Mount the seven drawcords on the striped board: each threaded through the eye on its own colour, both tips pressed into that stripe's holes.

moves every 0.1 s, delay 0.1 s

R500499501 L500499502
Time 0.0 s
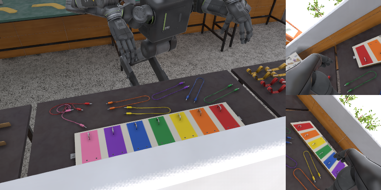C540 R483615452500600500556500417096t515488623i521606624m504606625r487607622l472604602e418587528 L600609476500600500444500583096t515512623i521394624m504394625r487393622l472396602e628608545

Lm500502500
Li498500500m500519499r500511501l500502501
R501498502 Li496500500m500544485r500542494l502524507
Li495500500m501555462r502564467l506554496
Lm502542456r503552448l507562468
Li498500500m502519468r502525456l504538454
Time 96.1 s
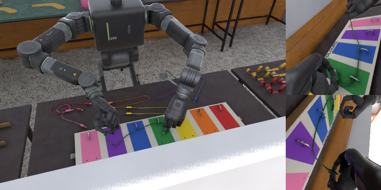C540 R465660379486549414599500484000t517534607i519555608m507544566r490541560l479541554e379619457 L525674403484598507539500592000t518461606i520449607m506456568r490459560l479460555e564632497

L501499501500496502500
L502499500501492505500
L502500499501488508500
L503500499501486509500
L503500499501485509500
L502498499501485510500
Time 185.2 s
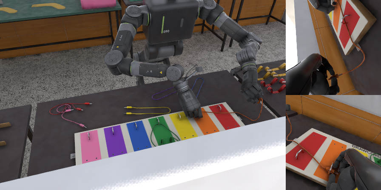C540 R562682427533594509526500404009t518529606i518564608m506543574r490540566l478539559e467644479 L626660423556550434576500565001t518466607i519445608m507455563r490457555l478458550e653649537

Rt500504500
Rt500504500i501495500
Ri500495500
Rt500502500i500495500
Rt500502500i499500500
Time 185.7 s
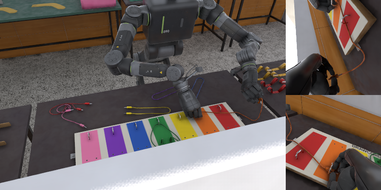C540 R562682427533594509526500404001t518534606i519557608m506543574r490540566l478539560e467644479 L626660423556550434576500565001t518466607i519445608m507455563r490457555l478458550e653649537

Rt500499500i500499499m500500499r500500499l501500499
R500499501t500499499m500500498r500500498l501500498
Rt500500499i501497499m500500497
Rr500501498l500501498
hold
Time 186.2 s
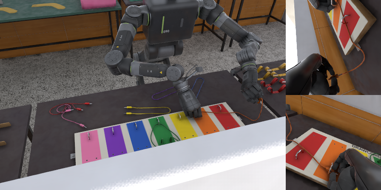C540 R562682427533594509526500404001t518534606i519556608m506543572r490540564l479539558e467644479 L626660423556550434576500565001t518466607i519445608m507455563r490457555l478458550e653649537

Rt500501500m500500499
Ri500498499r500500499
Ri500499500
Rt500500499i500499500r500500501
Rt500499500i500501500m500500501r500500501
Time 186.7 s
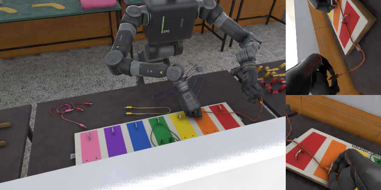C540 R562682427533594509526500404000t518534606i519556608m506543570r490541563l479540557e467644479 L626660423556550434576500565001t518466607i519445608m507455563r490457555l478458550e653649537

Rt500498500i500502499
Rt500497501i500503500
Rt500496500i500503500
Rt500498500i499505500m500500501r500500501l500500501
Rm500500502r500500502
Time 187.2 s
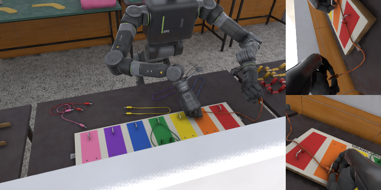C540 R562682427533594509526500404006t518530606i519559608m506543571r490541564l479540557e467644479 L626660423556550434576500565001t518466607i519445608m507455563r490457555l478458550e653649537

Rl500500502
Rm500500502
R500499501500502500500
R500499501500504500500l500499501
R500498501500506500500
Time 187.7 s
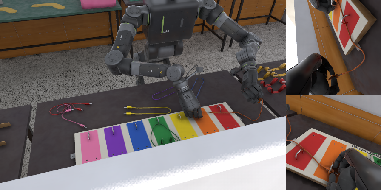C540 R562682427533594509525500403008t518530606i518563608m507543574r490541565l478540559e467644479 L626660423556550434576500565001t518466607i519445608m507455563r490457555l478458550e653649537

R500498501500506500500r500500501
R500499501500504500500
R501499501500502500500
R500499501
hold
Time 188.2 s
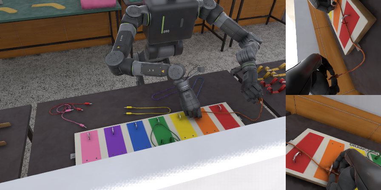C540 R562682427534594506518500402008t518530606i518563608m507543574r490541566l478539560e468645479 L626660423556550434576500565001t518466607i519445608m507455563r490457555l478458550e653649537

hold
Rt500505500i500495500
hold
Ri501495500
Rt500502500
Rt500498500i500499499
Ri500498499m500500499r500500498l501500499
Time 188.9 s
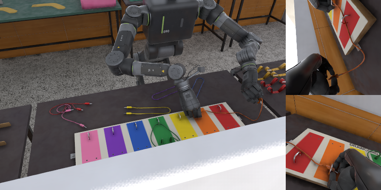C540 R562682427534594507518500402001t517535606i519558608m507543574r490541566l478539560e468645479 L626660423556550434576500565001t518466607i519445608m507455563r490457555l478458550e653649537

Rm500500498l501500498
Rt500501499m500500497r500500497
Rl500501498
Ri500499500
Ri500498500m500500499
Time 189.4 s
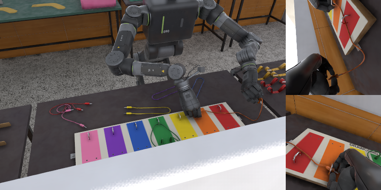C540 R562682427534594507518500402002t517533606i519557608m507543571r490541564l479539558e468645479 L626660423556550434576500565001t518466607i519445608m507455563r490457555l478458550e653649537

Rr500500499
R499499501t500501500
R497498501
R496498500i500498499
R495498499
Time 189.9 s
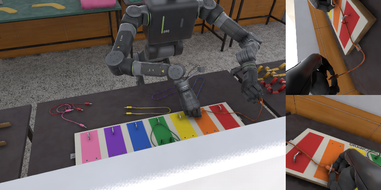C540 R562682427534594507518500402001t517534606i518556608m507543570r490541562l479540557e468645479 L626660423556550434576500565001t518466607i519445608m507455563r490457555l478458550e653649537

R494499499
R493499498499499500500
R491499496499496501500
R491498492499492502500
R493496488499490505500
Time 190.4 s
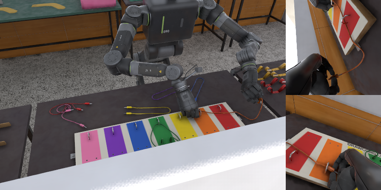C540 R558682425533594507521500402001t518534606i518556608m507543570r490541562l479540557e465644479 L626660423556550434576500565001t518466607i519445608m507455563r490457555l478458550e653649537

R496496485498490508500
R499495483497490510500
R500496483496490512500
R500496483496493513500
R499497484495496513500
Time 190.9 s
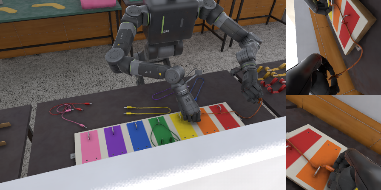C540 R556681418518598508536500407001t518534606i518556608m507543570r490541562l479540557e470639477 L626660423556550434576500565001t518466607i519445608m507455563r490457555l478458550e653649537

R498498484494500514500
R497499485494502514500e522487494
R497500488495504512500
R497501490495504509500
R496503494497502506500
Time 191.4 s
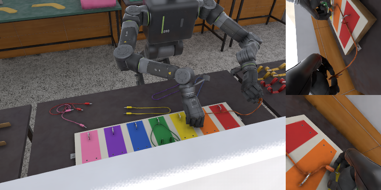C540 R555681409494600499536501407001t518534606i518556608m507543570r490541562l479540557e481633474 L626660423556550434576500565001t518466607i519445608m507455563r490457555l478458550e653648537

R496504497
hold
R499500501499500500500
R499499501
hold
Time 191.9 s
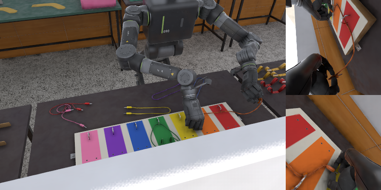C540 R554682407490599496535500406001t518534606i519556608m507543570r490541562l479540557e482633474 L626660423556550434576500565001t518466607i519445608m507455563r490457555l478458550e653648537

hold
Ri500499499
Ri500499500
Rt500499500i500501500
Rt500498500i500502500
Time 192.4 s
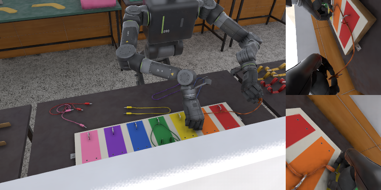C540 R554682407490599496535500406001t518534606i519556608m507543570r490541562l479540557e481633474 L626660423556550434576500565001t518466607i519445608m507455563r490457555l478458550e653648537

Rt500497500i500503500
hold
Rt500499500
Rt500501500
Ri499501500
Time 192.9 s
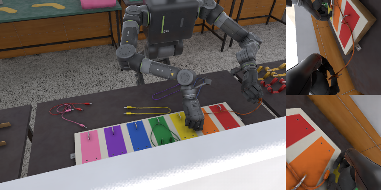C540 R554682407490599496535500406005t517531606i519559608m507543570r490541562l479540557e481633474 L626660423556550434576500565001t518466607i519445608m507455563r490457555l478458550e653648537

hold
hold
hold
hold
hold
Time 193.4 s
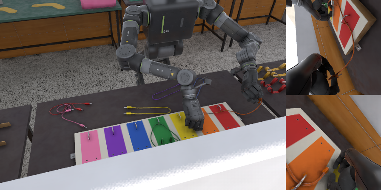C540 R554682407490599496535500406005t517532606i518560608m507543570r490541562l479540557e481633474 L626660423556550434576500565001t518466607i519445608m507455563r490457555l478458550e653648537

hold
hold
hold
hold
hold
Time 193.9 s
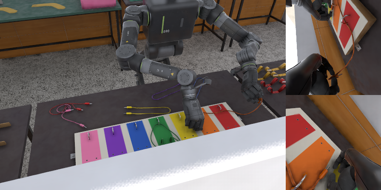C540 R554682407490599496535500406005t517532606i518560608m507543570r490541562l479540557e481633474 L626660423556550434576500565001t518466607i519445608m507455563r490457555l478458550e653648537

hold
hold
hold
hold
hold
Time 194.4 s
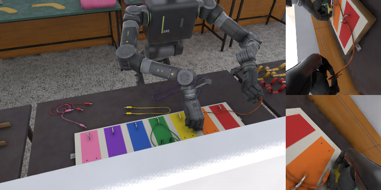C540 R554682407490599496535500406005t517532606i518560608m507543570r490541562l479540557e481633474 L626660423556550434576500565001t518466607i519445608m507455563r490457555l478458550e653648537

hold
hold
hold
hold
hold
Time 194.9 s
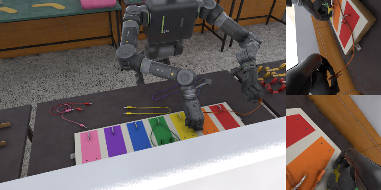C540 R554682407490599496535500406005t517532606i518560608m507543570r490541562l479540557e481633474 L626660423556550434576500565001t518466607i519445608m507455563r490457555l478458550e653648537

hold
hold
hold
hold
hold
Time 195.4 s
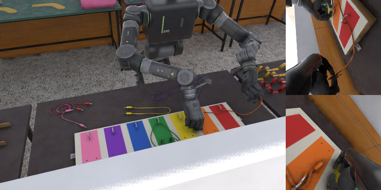C540 R554682407490599496535500406005t517532606i518560608m507543570r490541562l479540557e481633474 L626660423556550434576500565001t518466607i519445608m507455563r490457555l478458550e653648537

R500491501
R500483501
R500479501i500501500m500500501r500500501l500500501
R499482501m500500502r500500502
R499488501l500500502
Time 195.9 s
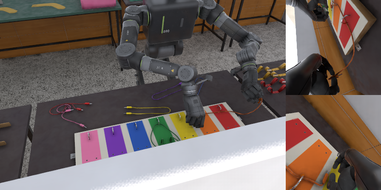C540 R554676407490599496535500406005t517532606i518561608m507543571r490540563l478540557e481631473 L626660423556550434576500565001t518466607i519445608m507455563r490457555l478458550e653648537

Rm500500502r500500502
Rm500500502r500500502
Rt500503500i500497500l500499501
Rt500505500i500495500
hold
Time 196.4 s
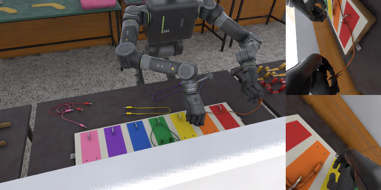C540 R554675407490599496535500406002t517534606i518559608m507543574r490540566l478539559e481630473 L626660423556550434576500565001t518466607i519445608m507455563r490457555l478458550e653648537

Ri501495500
Ri501495500
Rt500501500i501495500
Rt500502500
Rt500503500
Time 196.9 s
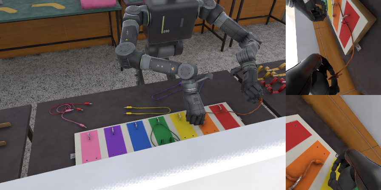C540 R554675407490599496535500406000t517538606i519552608m507543574r490540566l478539560e481630473 L626660423556550434576500565001t518466607i519445608m507455563r490457555l478458550e653648537

Rt500504500
Rt500504500
Rt500501499i500498499
Rt500502498i500496498m500500498r500500498l501500498
Rm500500497r500500497
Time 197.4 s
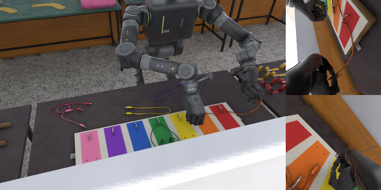C540 R554675407490599496535500406000t517540607i519552608m507543574r490540566l478539560e481630473 L626660423556550434576500565001t518466607i519445608m507455563r490457555l478458550e653648537

Rm500500497l501500497
Rm500500497r500500497
Rl500501498
Rm500501498r499501498
Rl500501499
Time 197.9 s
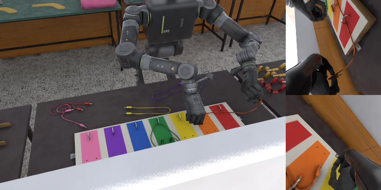C540 R554675407490599496535500406000t517540606i519551608m507544569r490541562l479540556e481630473 L626660423556550434576500565001t518466607i519445608m507455563r490457555l478458550e653648537

hold
hold
hold
R499498501502500496500t501502499i501498499
R498498501504500491500
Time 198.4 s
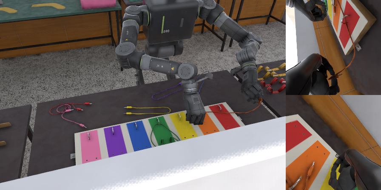C540 R554675407492600497536500407000t517540606i519551608m507544569r490541561l479540555e481630473 L626660423556550434576500565001t518466607i519445608m507455563r490457555l478458550e653648537

R497499501505500486500
R498499502505500484500
R498498502506500483500t500501499
R498498502506500483500i500499498
R497499501506500483500e485508504
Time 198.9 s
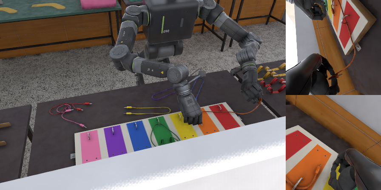C540 R554674408515599506535500407000t518539606i520551608m507544569r490541561l479540555e475634475 L626660423556550434576500565001t518466607i519445608m507455563r490457555l478458550e653648537

R498499502506500483500
R498498502506500484500
R498498502506500485500
R498498501504500487500
R498499501503500490500
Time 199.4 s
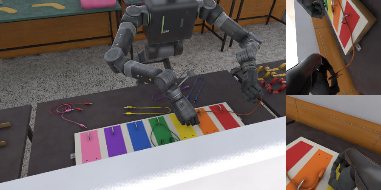C540 R554674409541590516536501407000t517539606i520551607m507544569r490541561l479540555e468639477 L625660423556550434576500565001t518466607i519445608m507455563r490457555l478458550e653649537

Rt500502499
R500498501501500498500
Ri500498499
hold
hold
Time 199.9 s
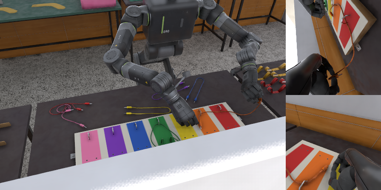C540 R554674409547586518535500407000t517540606i520551607m507544569r490541561l479540555e466641478 L626660423556550434576500565001t518466607i519445608m507455563r490457555l478458550e653649537

hold
hold
hold
hold
hold
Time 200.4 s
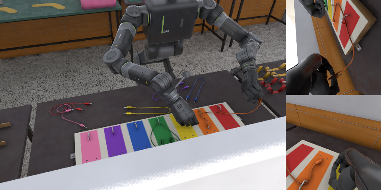C540 R554674409547586518535500407000t517540606i519551607m507544569r490541561l479540555e466641478 L626660423556550434576500565001t518466607i519445608m507455563r490457555l478458550e653649537

hold
hold
hold
hold
R512499500
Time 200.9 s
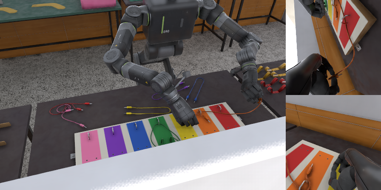C540 R554674409547586518536500407000t517540606i519551607m507544569r490541561l479540555e466641478 L625660423556550434576500565001t518466607i519445608m507455563r490457555l478458550e653649537

R523500499
R529506498
R524513498499501500500
R520516499
R516514499
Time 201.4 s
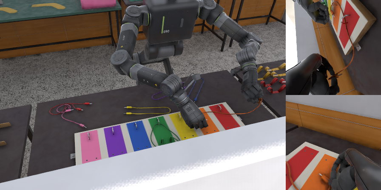C540 R565678408547587518535500406000t517540606i519551607m507544569r490541561l479540555e475642477 L626660423556550434576500565001t518466607i519445608m507455563r490457555l478458550e653649537

R510508499
R503503500
hold
hold
Rt500501500
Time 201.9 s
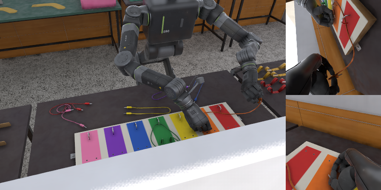C540 R568680407547587517535500406000t517540605i519551607m507544569r490541561l479540555e480643477 L626660423556550434576500565001t518466607i519445608m507455563r490457555l478458550e653649537

R498499503
R491494513
R484491523500499501500
R481496527
R483505524e473504508
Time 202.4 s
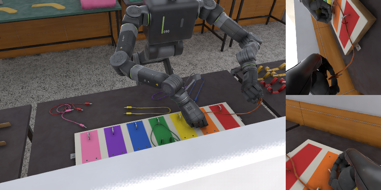C540 R564679413546587517535500406000t517539606i519551607m507544569r490541561l479540555e474644478 L626660423556550434576500565001t518466607i519445608m507455563r490457555l478458550e653649537

R489507515
hold
Ri500499500
R501501501
hold
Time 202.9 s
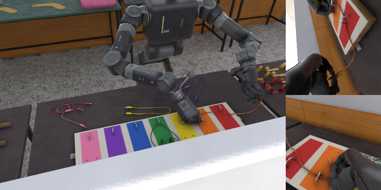C540 R560680418546587517535500407000t517539606i520551607m507544569r490541561l479540555e466645480 L626660423556550434576500565001t518466607i519445608m507455563r490457555l478458550e653649537

hold
hold
R506497497501500500500
R512494493
R515498491501500499500
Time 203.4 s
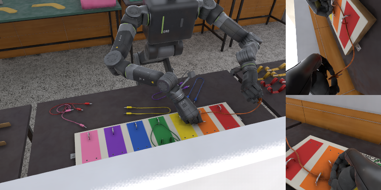C540 R562680417546587518536501407000t517539606i519551607m507544569r490541561l479540555e468645479 L625660423556550434576500565001t518466607i519445608m507455563r490457555l478458550e653649537

R513504493
R507506497
hold
Rt500501499
hold
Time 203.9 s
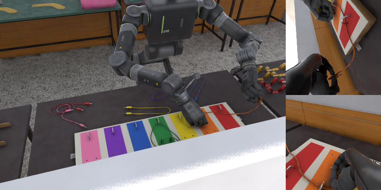C540 R566680414547586518535500407000t517539606i520550606m507544569r490541561l479540555e473645478 L625660423556550434576500565001t518466607i519445608m507455563r490457555l478458550e653649537

hold
Ri500501501
hold
R501501495
R503497484500500501500
